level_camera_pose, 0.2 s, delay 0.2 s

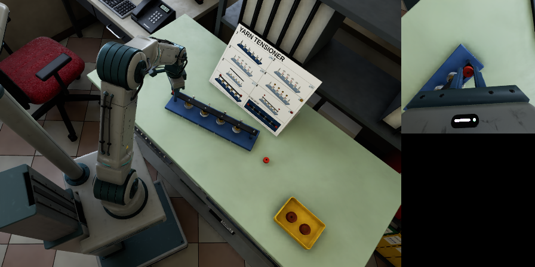R -40 947 686, 0 100 0, -36 0 93, 24. Base. Camera 1040, 7 89 45, 100 -7 0
R490737421500600500464500593024 B500500500

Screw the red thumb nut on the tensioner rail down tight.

R490737422500600500547500588013
